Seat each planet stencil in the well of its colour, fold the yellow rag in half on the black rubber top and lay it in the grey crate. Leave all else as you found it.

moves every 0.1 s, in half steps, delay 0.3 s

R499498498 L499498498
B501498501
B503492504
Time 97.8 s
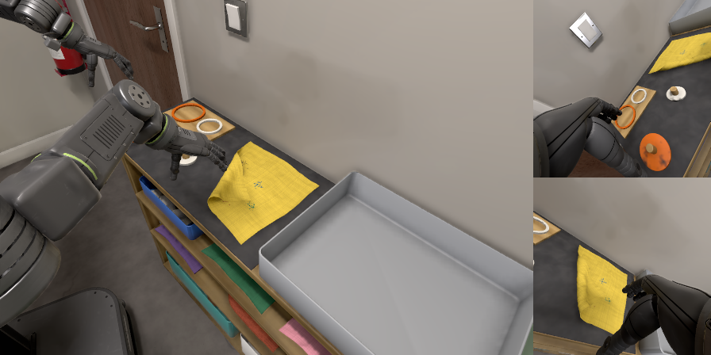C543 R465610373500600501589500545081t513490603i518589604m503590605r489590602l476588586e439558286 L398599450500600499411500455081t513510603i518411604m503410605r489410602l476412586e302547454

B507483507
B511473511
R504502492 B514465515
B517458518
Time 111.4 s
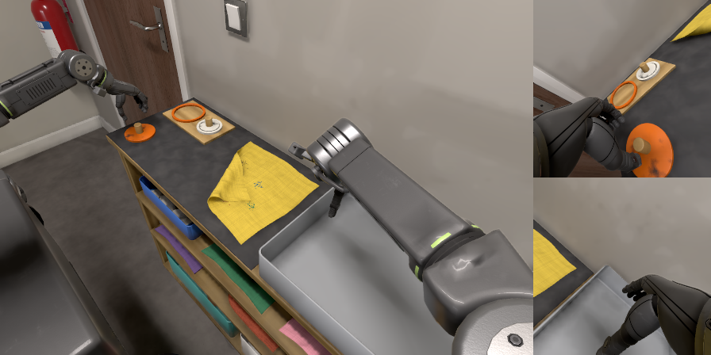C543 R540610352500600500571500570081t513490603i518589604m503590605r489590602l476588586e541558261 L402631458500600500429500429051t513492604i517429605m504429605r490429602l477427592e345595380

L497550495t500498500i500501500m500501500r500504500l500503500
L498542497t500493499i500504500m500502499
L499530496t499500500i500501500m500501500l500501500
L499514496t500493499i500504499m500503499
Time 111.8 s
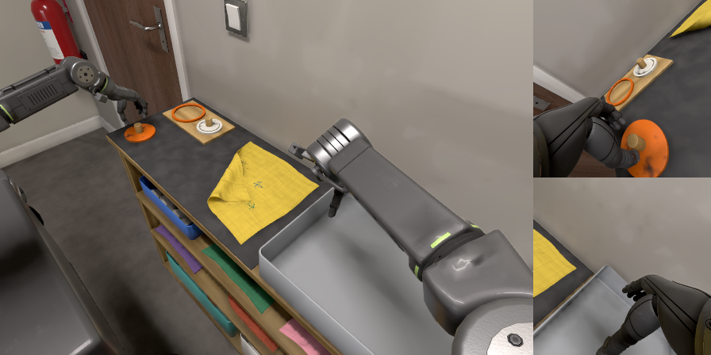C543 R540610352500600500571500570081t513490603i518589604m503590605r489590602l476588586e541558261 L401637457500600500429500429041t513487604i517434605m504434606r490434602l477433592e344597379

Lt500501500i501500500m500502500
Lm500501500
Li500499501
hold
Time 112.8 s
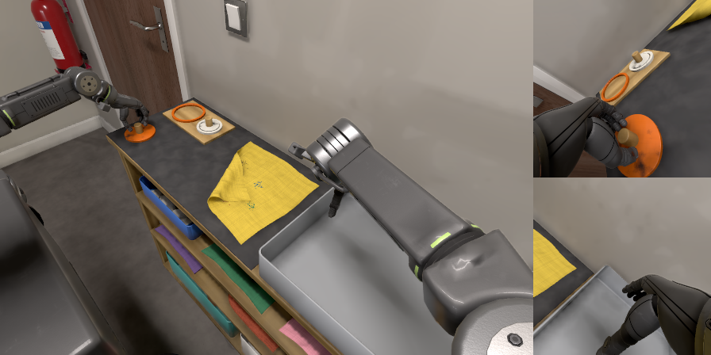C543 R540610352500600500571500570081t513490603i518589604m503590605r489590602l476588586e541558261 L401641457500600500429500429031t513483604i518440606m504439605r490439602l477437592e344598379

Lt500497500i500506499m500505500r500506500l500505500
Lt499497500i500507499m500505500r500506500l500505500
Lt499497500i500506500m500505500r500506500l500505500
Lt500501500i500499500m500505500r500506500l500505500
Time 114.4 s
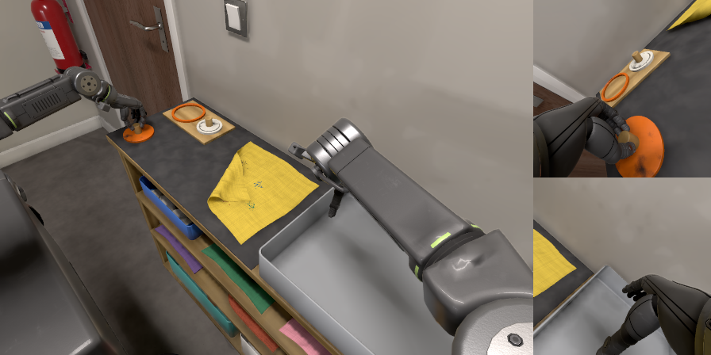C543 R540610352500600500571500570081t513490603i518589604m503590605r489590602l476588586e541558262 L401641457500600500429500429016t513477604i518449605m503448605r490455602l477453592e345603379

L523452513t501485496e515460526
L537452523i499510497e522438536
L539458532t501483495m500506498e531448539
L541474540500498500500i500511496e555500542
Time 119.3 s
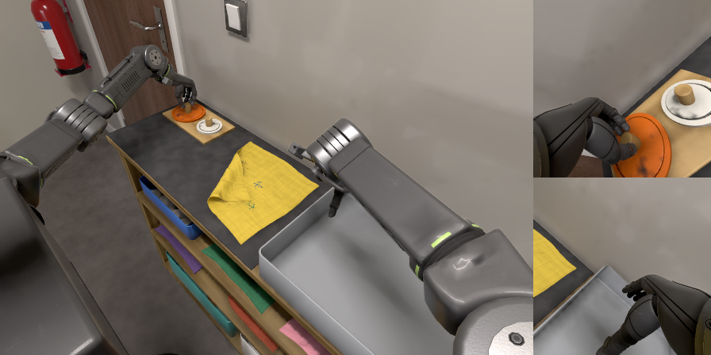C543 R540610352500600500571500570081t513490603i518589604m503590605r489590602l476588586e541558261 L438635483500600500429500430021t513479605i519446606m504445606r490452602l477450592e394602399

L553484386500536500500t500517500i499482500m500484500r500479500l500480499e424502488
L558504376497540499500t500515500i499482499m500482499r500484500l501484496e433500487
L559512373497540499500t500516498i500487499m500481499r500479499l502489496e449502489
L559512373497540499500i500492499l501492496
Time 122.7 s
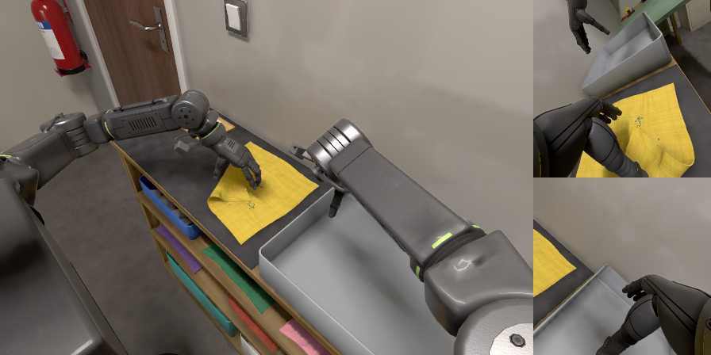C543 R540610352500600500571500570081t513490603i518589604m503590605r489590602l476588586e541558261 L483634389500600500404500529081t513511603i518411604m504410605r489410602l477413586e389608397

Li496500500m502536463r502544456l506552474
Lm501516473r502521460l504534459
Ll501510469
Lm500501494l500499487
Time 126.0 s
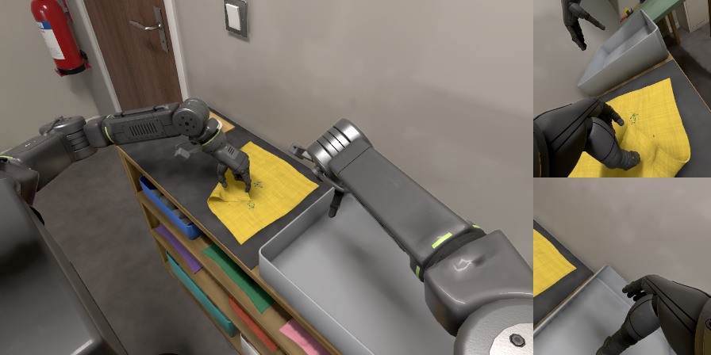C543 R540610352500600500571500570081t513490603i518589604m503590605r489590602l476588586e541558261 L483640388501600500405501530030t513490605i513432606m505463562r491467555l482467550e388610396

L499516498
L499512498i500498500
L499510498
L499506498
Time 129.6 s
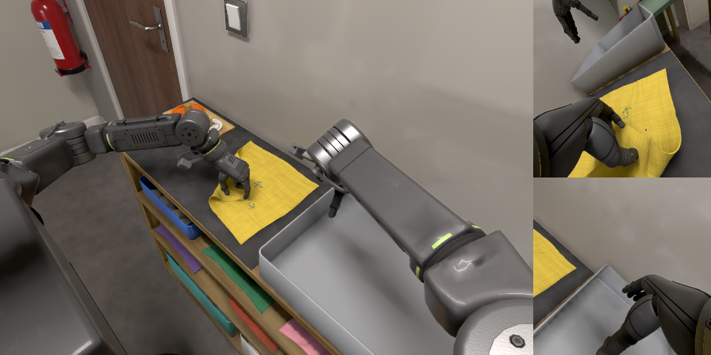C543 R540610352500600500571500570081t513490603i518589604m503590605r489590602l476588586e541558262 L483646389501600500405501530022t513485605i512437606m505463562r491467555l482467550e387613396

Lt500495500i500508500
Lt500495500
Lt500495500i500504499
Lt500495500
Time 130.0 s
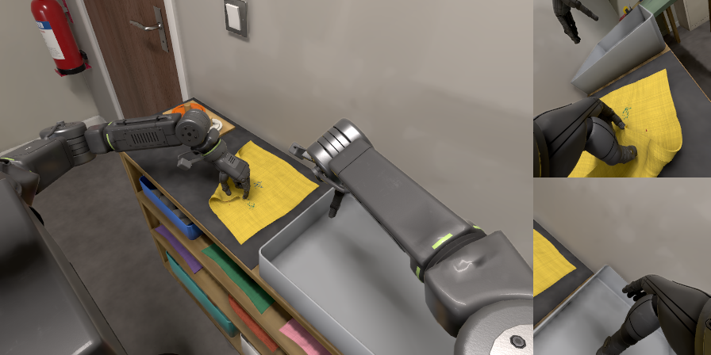C543 R540610352500600501571500570081t513490603i518589604m503590605r489590602l476588586e541558261 L483646389501600500405501530016t513480605i512439606m505463562r491467555l482467550e387613396

Lt500495500
Lt500494499
Lt500494499
Lt500494500
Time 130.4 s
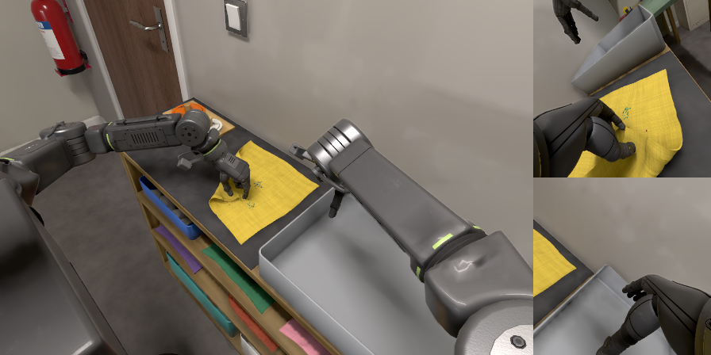C543 R540610352500600500571500570081t513490603i518589604m503590605r489590602l476588586e541558261 L483646389501600500405501530011t513476605i512441606m505463562r491467555l482467550e387613396

L499502498t500495500
Lt500495500
Lt500493500
hold
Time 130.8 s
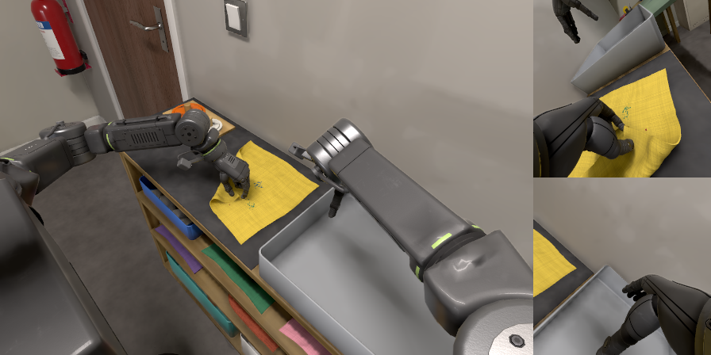C543 R540610352500600500571500570081t513490603i518589604m503590605r489590602l476588586e541558262 L483646389501600500405501530006t513471605i512442606m505463562r491467555l482467550e387613396

Lt500492499
Lt500490499
Lt501491497i501506499
Lt502488495i502512497m500500498r500499498l500500498
Lt502484494i503517495m500500497r500500497
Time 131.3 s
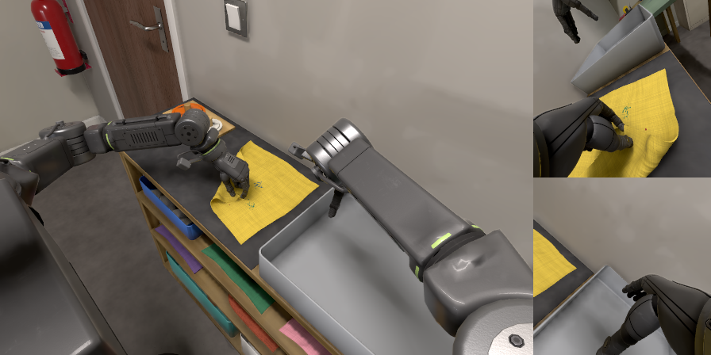C543 R540610352500600500571500570081t513490603i518589604m503590605r489590602l476588586e541558262 L483646389501600500405501530001t512467606i512443606m505463562r491467555l482467550e387612396

Li502514496
Lm500500497r500500498l501500498
Lr500500498
L499498498m500500497r500500498l501500498
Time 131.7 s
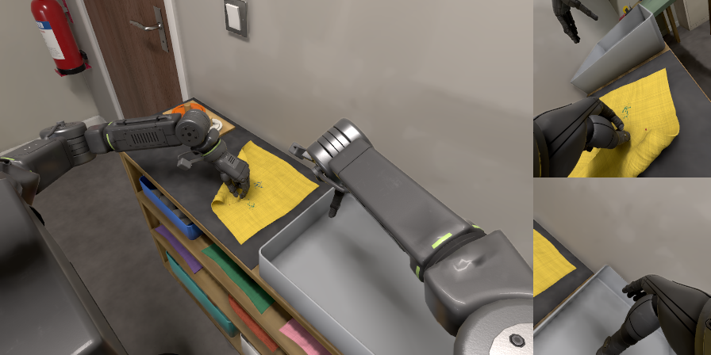C543 R540610352500600500571500570081t513490603i518589604m503590605r489590602l476588586e541558261 L483647389501600500405501530000t513459604i513447605m505463560r492466553l482467548e387613396

L499494498i502514495r500500498l500500498
L499488498t501488495m500500497r500500498
L499482498r500500498l500500498
L493474500501500497500m500500498r500499498l500499498
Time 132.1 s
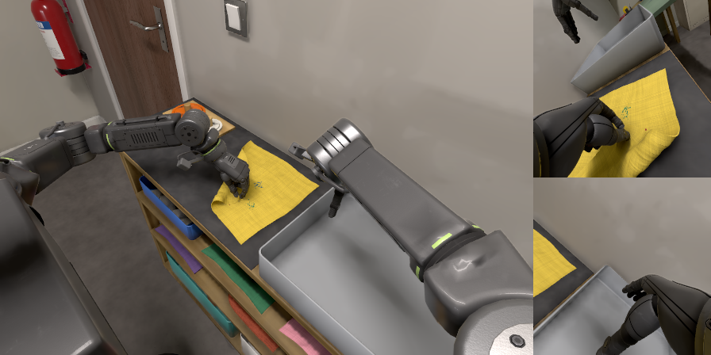C543 R540610352500600500571500570081t513490603i518589604m503590605r489590602l476588586e541558261 L483646389501600500405501530000t513459604i513447605m505463557r492467551l483467546e387612396

L487468502498500494500m500500498
L482462502498500489500
L482464502497500488500r500499499l500499499
L487474502
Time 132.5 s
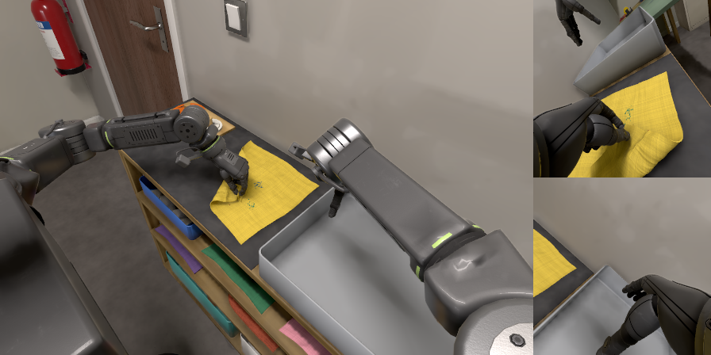C543 R540610352500600500571500570081t513490603i518589604m503590605r489590602l476588586e541558261 L482643389502600500405502530000t513459604i513447605m505463554r492466548l482466543e386611396

L493486500
Lr500499499
hold
hold
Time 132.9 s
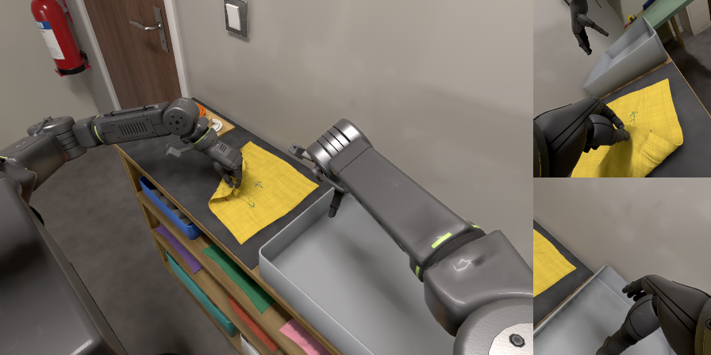C543 R540610352500600500571500570081t513490603i518589604m503590605r489590602l476588586e541558261 L480638390508600498405508530000t513459604i513447605m505463554r492465547l482465543e382609396

L493492500498500497500
L482484502497500492500
L467470508494500485500
L450462512493500478500r499499500
L435460518492500474500
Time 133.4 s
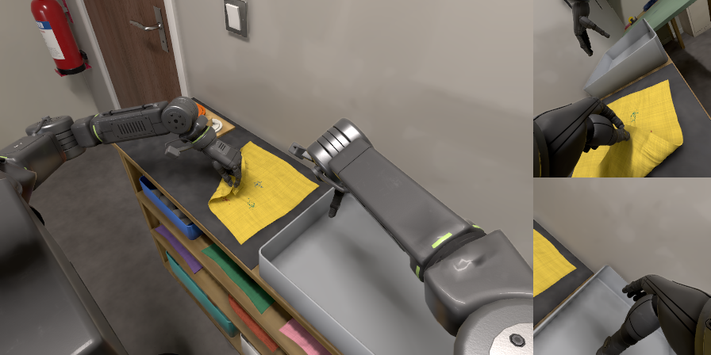C543 R540610352500600500571500570081t513490603i518589604m503590605r489590602l476588586e541558261 L479637390509600497405510530000t513459604i513447605m505463554r492464547l482465543e380609396

L424470520491500472500
L416486523491500472500
L414504522491500472500
L416524523492500474500
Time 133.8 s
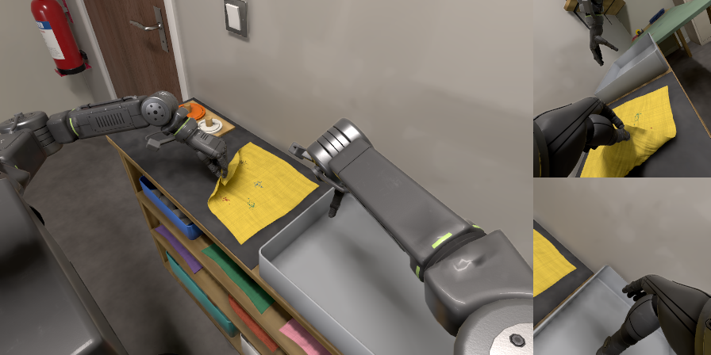C543 R540610352500600500571500570081t513490603i518589604m503590605r489590602l476588586e541558261 L469631393523597493407525529000t513459604i513447605m505463554r491464547l482465542e366604392

L424540523494500477500
L434554521495500482500
L445560518495500486500
L459552511497500488500
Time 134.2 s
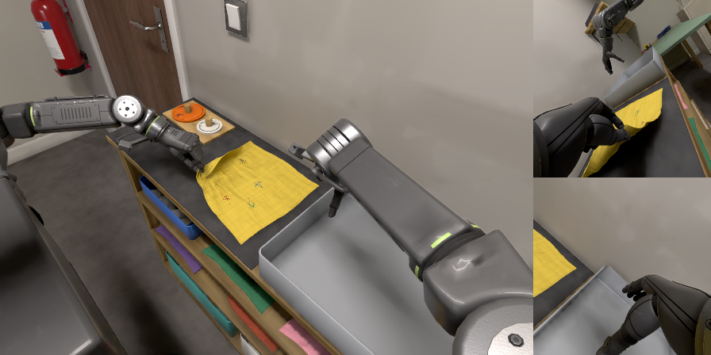C543 R540610352500600500571500570081t513490603i518589604m503590605r489590602l476588586e541558261 L455633397539591488413540527000t513459604i513447605m505463554r491464547l482465542e350592385

L473538506
L484520501
hold
hold
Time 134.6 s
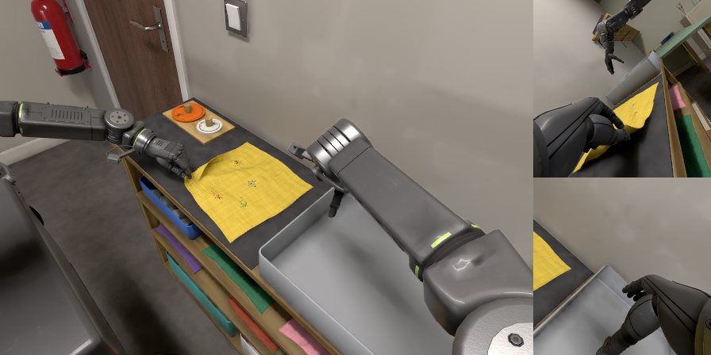C543 R540610352500600500571500570081t513490603i518589604m503590605r489590602l476588586e541558262 L448642400546588486416548526000t513459604i513447605m505463554r491464547l482465542e347588383

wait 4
L501496494
hold
hold
hold
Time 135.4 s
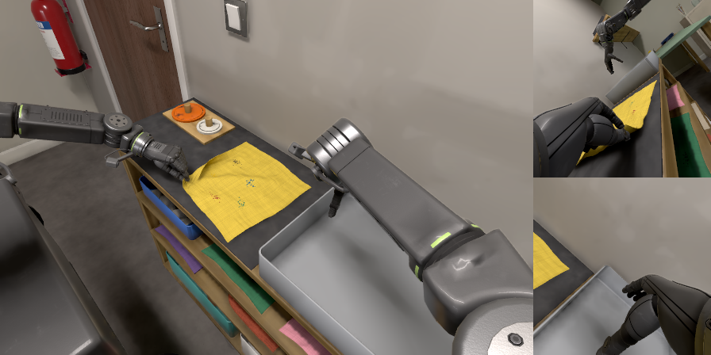C543 R540610352500600500571500570081t513490603i518589604m503590605r489590602l476588586e541558262 L447644400546588486416548526000t513459604i513447605m505463554r491464547l482465542e347588383

R494500502 L496498498i502514496m500500499
R487502506 L493498500t500503501i501503500m500500501r500500501l500500501
R481502511 L491498501501500502500t499530503i499481502m500500503r500501502l500501502
R480504513 L488498501501500504500t499543501i499467499m500501507r500502507l501502505
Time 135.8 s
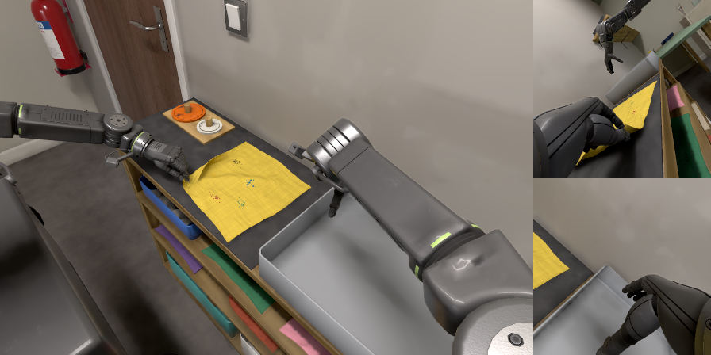C543 R540610352500600500571500570081t513490603i518589604m503590605r489590602l476588586e541558262 L447643400546588486416548526000t513459604i513447605m505463554r491464547l482465542e347588383

R472504519 L484498501502500511500t500545498i499469498m500501505r500501504l501502506
R462506526 L478496503505500514500t501530496i501480496m500500505
R455508530 L471496507506500520500t501525495i501492498m500500503r500500502l500500502
R452508535e479486548 L463494510509500523500t501522494l500500501
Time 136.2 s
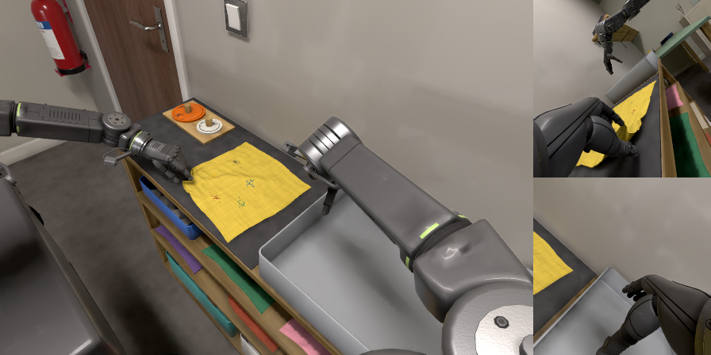C543 R536611355500600500571500570081t513490603i518589604m503590605r489590602l476588586e541558265 L445643400544589486415546526036t512490607i512419606m505464559r491465552l482467547e347586383

R452508535e472476551 L465482509508500526500t500518494l500500501
R452508535e470476552 L470468506508500526500t500504498r500500501
R452508533 L486454500507500522500t500496501r500500501e494472492
R452510533 L502448499506498520500
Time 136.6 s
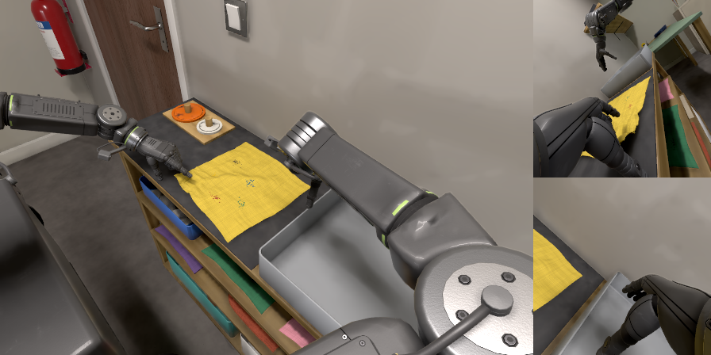C543 R528612361500600500571500570081t513490603i518589604m503590605r489590602l476588586e537556273 L440642402532594490410533528065t513515601i513411604m505464562r491465554l482468549e346580382

R452510533 L520446501505488521500t500496502
R452512533 L536452507503478522500r500501501
R453512534 L547470512501466516500t500499501
R453514534e468496549 L550490517500458510500
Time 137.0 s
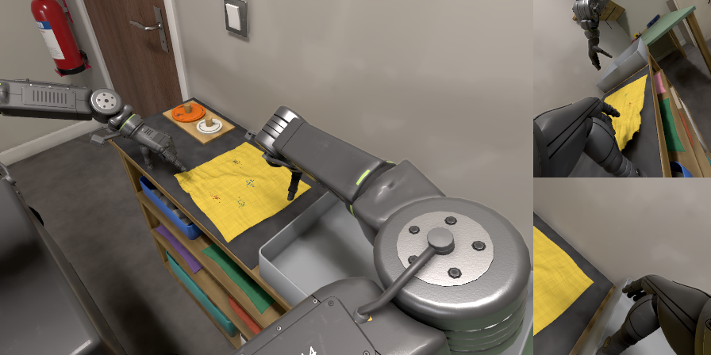C543 R520614367500600500571500570081t513490603i518589604m503590605r489590602l476588586e533554282 L439634403519598494406520527062t513512602i513411604m505464562r491465555l482468550e346576381

R457524529e468498546 L550504520500454507500
R462532526 L549510522501452504500
R466540521 L552510523502452506500
R470542520 L555510521502454506500
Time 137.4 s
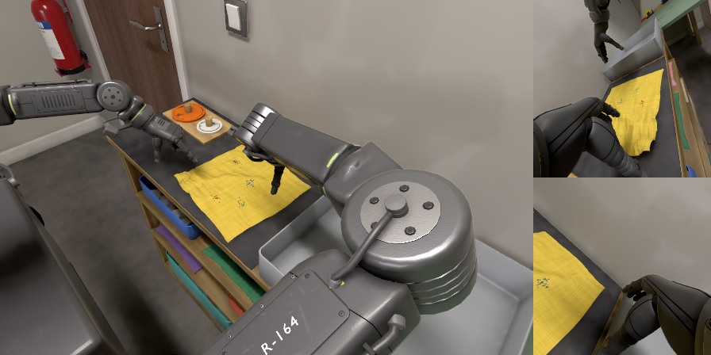C543 R512617374500600500571500570081t513490603i518589604m503590605r489590602l476588586e528554290 L446631406511599497401511506061t513511603i513411604m505464562r491466556l482468550e349592384

R471548517502498499500 L554510519500454507500
R477550516 L552512520499454506500
R477552513 L551512518499454506500
R481550511 L552512520500456507500e571536519
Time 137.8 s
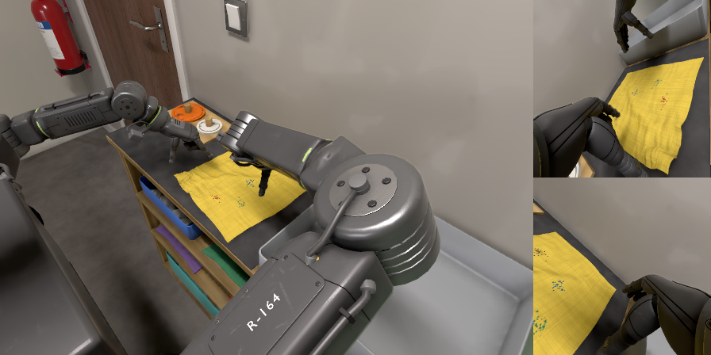C543 R507624378500600500571500570081t513490603i518589604m503590605r489590602l476588586e524557297 L455633410507600500403507479061t513511603i513411604m505464562r491466556l482468550e359607388

R484542508 L551512518500456507500e572520521
R488532508 L551512518502458506500e568508522
R491524504500500500500 L541508513501464504500e556502518
R492520503 L530504509502474503500e542500512
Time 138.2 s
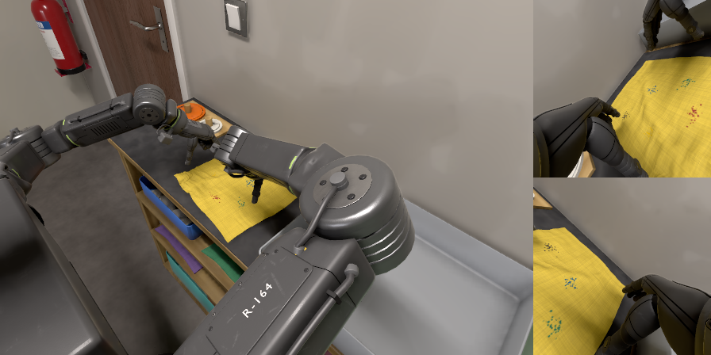C543 R503633381500600501571499571081t513490603i518589604m503590605r489590602l476588586e522562302 L464636414503600500412503453061t513511603i513411604m505464562r491466556l482468550e371613391

L515500504501484502500
R497506499 L507500500
hold
hold
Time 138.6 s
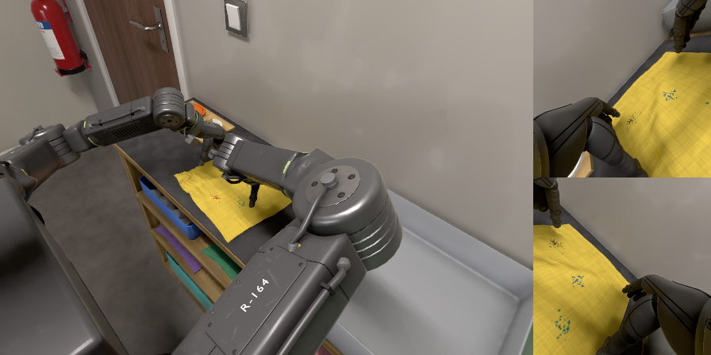C543 R502637382500600500571500571081t513490603i518589604m503590605r489590602l476588586e521564304 L470637416501600500421501438061t513511603i513411604m505464562r491466556l482468550e378614393

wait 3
R499496496 L499498498
L500500500
hold
hold
L499498498
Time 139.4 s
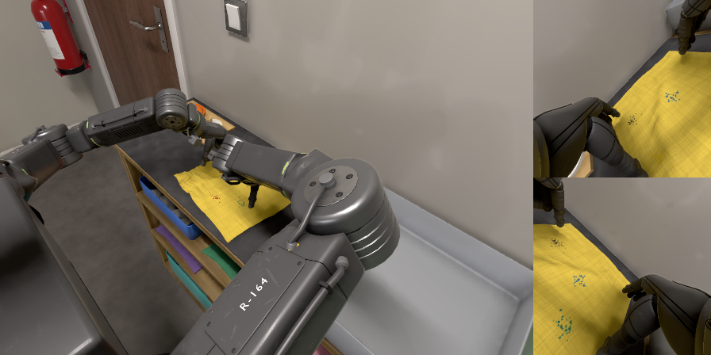C543 R502637382500600500571500571081t513490603i518589604m503590605r489590602l476588586e521564304 L470637416501600500422501438061t513511603i513411604m505464562r491466556l482468550e379614393

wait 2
Rm500499500
Ri498500500m500487500r500493501l500499501
Ri497500500m500460488r500468497l501483506
Ri496500500m501453471r501447476l505456499
Ri497500500m502464460r502454458l506447476
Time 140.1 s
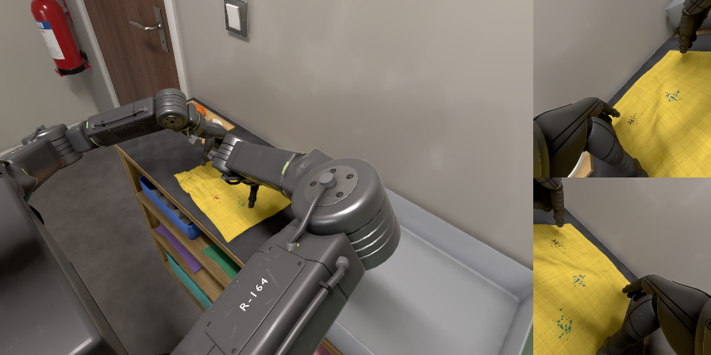C543 R501637382500600500571500571081t513490603i517589604m503587605r489589602l476588586e521564304 L470637417501600500422501438061t513511603i513411604m505464562r491466556l482468550e379614393

Rm502484469r501476461l504464460
Ri499500500r500496477
Rm500499495r500499494l500501485
Rr501500498l501500497
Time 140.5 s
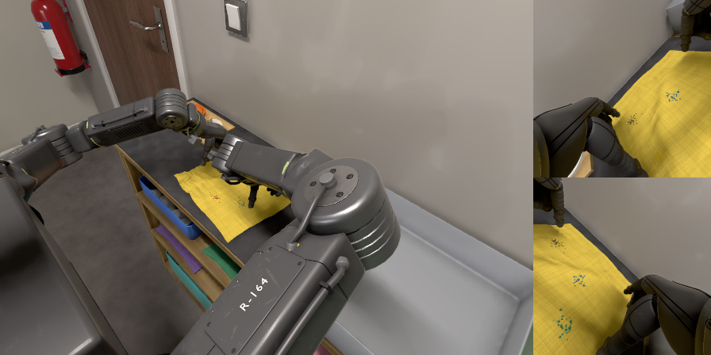C543 R501637382500600500571500571061t513490603i513589604m505538568r491534566l482532567e521564304 L470637417501600500422501438061t513511603i513411604m505464562r491466556l482468550e379614393

R501512497t500505501i500495501m500500499r501500497l501500497 L498512501t500493501i500505501e494494502
R497536499t500511501i500489501 L494534509500502500500i500511501e487488502
R497548499t500507502i500493502r500500497 L492548513i500508501
R497544499t500511502i500490502m500500498r500500497l500500498 L494546509i500505501
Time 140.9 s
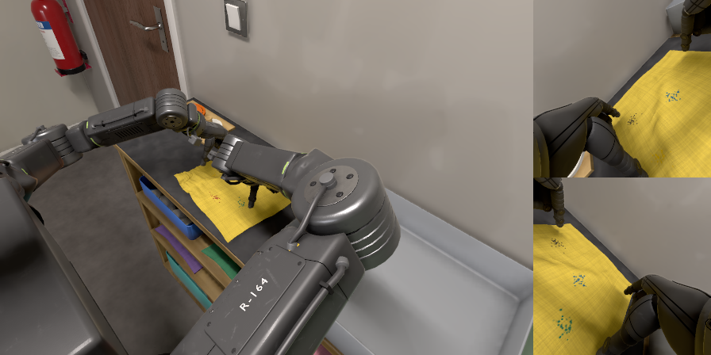C543 R502638381500600500571500571059t513490604i513588604m505537563r492534558l482532552e521565304 L470638417501600500422501438059t513510603i513412604m505464562r491466556l482468550e379613393

R499532498t500503500i500498500m500500499r500500499l500500501 L497532502i500501500
R499520498t500503500i500496500l500500501 L499520498t500501500
Rt500507500i500493500m500500498r500500498l500500499 Lt499500500i500504500
R501504497t500497499i500502499m500500501r500500501l500501500 L501504497t500502499i500501500
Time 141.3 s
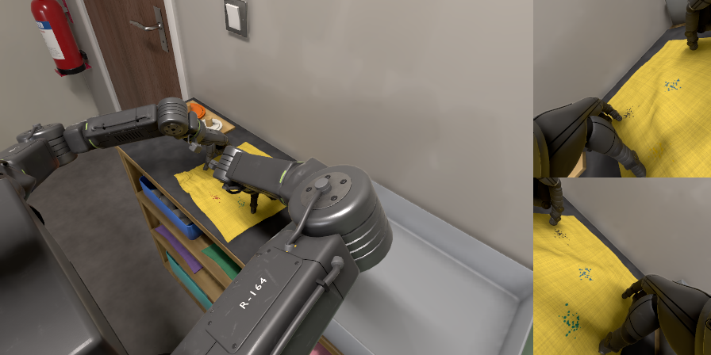C543 R501645382500600500571500571042t513502606i513576607m505537561r492534555l482533549e520569306 L469646419501600500421501438049t513504605i513421606m505464562r491466556l482468550e376613393

Rt500499500i500501500r500500501 Lt500496500
Rt500507500i500494500m500499500r500500499l500500499 L501500497t500494501i500506501r500500499
R501502497t500514500i500486500m500500497l500500498 Lt500498500i500499500r501500500
Lt500498500i500501500
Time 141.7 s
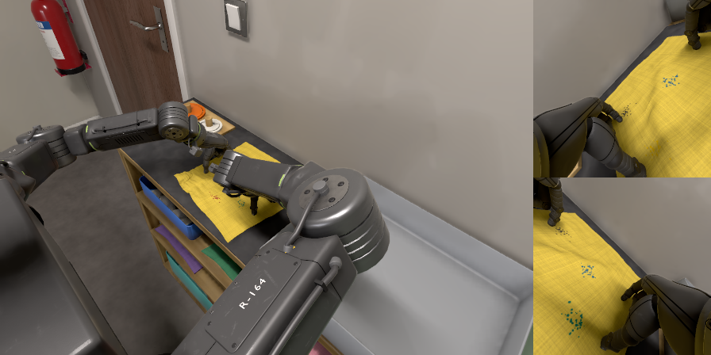C543 R501647382500600500571500571042t513502605i513576606m505537562r492534555l482533550e520570306 L469647419501600500421501438048t513504605i513423605m505464562r491466556l482468550e376614393

R501504497m500500497r500500498l501500498 Lt500493501i500506500m500500499r500500499l500499499
R501506497t501508499i501494499m500500497r500500498 L502502499t501486501i501513500m500500497r500500497l501500498
Rt501508499i501495499r500500498l501500498 L502504499t501482501i501517499
Rt501506499i501497499m500500497r500500498l500500498 L502504499499500503500t501483499i501514498m500500497l501500498
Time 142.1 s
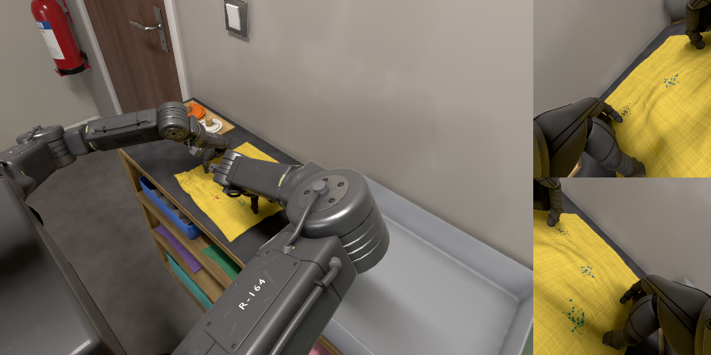C543 R501646382500600500571500571031t512508605i513566606m505537559r492534553l482533548e520570306 L469647418501600500421501438044t513501605i513426606m505464562r492466555l482467550e376614393

R502506499r500501498 Lt501483498i501511498m500500497r500500498l501500498
Ri500498500m500500501r500501499 L503504501500500500500t501487498i500503499r500500498
Rt500505500i499499500r499501501l500500501 Lm500500497r500500498l500500498
Rt500504500m500500503l500500502 L500504500r499500498
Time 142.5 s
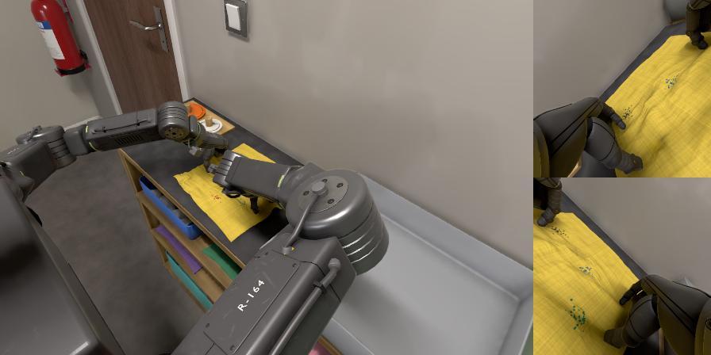C543 R501647382500600500571500571029t512509604i513565605m505537555r492534550l482533545e520570306 L469647418499600500421499438026t513491605i514443604m505463558r492466552l483467547e377614393

Rm500500503r500500502 Lt500495500i499499501m500499499r499499499l500499499
Rr500500502l500500502 Li499498501m500500501l500499500
Rt501508500i501496500m500500502 Lt500491500i500503500m500500502r500499501l500499501
R505504497t501514499i501490499m500500499r499500500l501500500 L499504503500500500500t501485498i501509498m500500501r500499500
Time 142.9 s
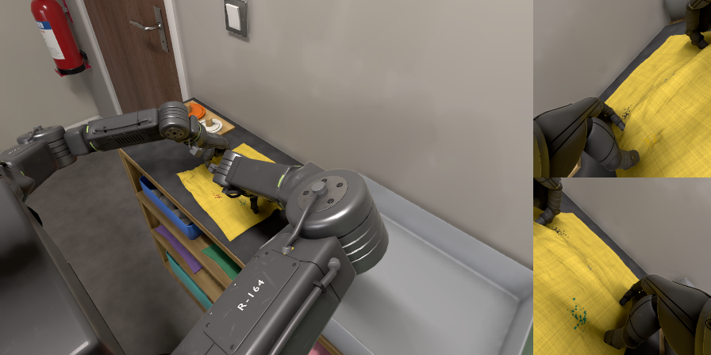C543 R501647382500600500571500571029t512509604i512564605m505536559r492534552l482533547e520570306 L469647418500600500421500438022t513488604i513443604m505463555r492466550l482467545e377614393

Rt502520497i502484497m500500497r500500498l500500498 Lt501481497i501513497m500499499r500499499l500499499
Rt502520497l501500498 Lt501480496i501512496m500500498r500499498
Rt501520496i501489497m500500497r500500498 Lt501483496i501508497m500500498
Rt501516497i501493498m500500497r500500498l501501498 Lt501487497i501506498m500500498r500499498l500500498
Rt501513497i501494499
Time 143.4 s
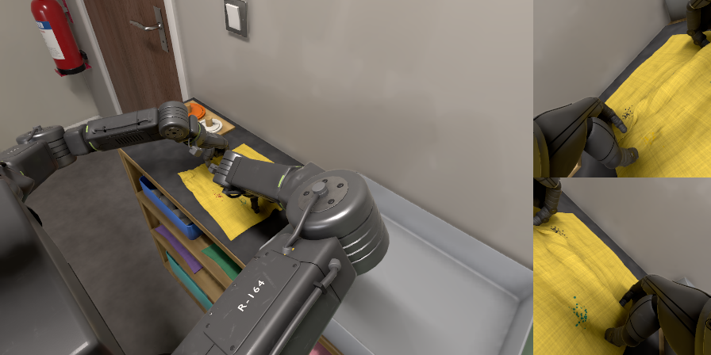C543 R501647381500600500571500571016t513516604i514553604m505536558r491534552l482533547e521570306 L469647418500600499421499438009t513479604i514452603m505463556r492465550l482466545e377614393

Rt501509498i500495499m500501498r500501498l500500498 Lt501492498i501504499m500499499r500499498
Rt500506498i500495499r500501498l500500498 Lt501491498i501506499m500499499
Rt500507498i500494498m500501499
R501496497t501507498r500501498l500501499 L501498497t501490497i501507498
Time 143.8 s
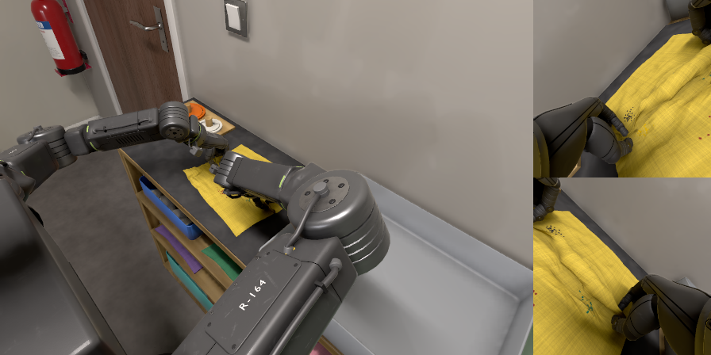C543 R501647382500600500571500571000t514532601i515545602m505536554r492534549l482534545e521570306 L469647419500600499421499438000t513471602i515457601m505463553r492464548l482465543e376614393

R501492497t501508498i501493498 L501494497t501489497i501508497
R501486497t501508498 L499490498
R498480497t501509497i501492497 L499482498t501489497
R496472493t501510497i501491497 L496472493t501488496i502509496
R493464490 L493462490e496476508
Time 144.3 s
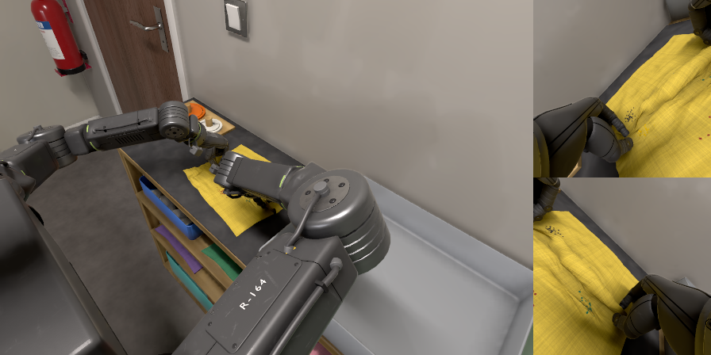C543 R501647382500600500571500571000t513533602i514545603m505538553r492536547l482535543e521570306 L469647419500600499421500438000t513470603i515457603m505462553r492464547l482465543e376613393

R491458487 L491456487e492464510
R489460488t501511496i502490496 L489458488i501510496e492460510
R492474491 L492470491e497474507
Le501486504
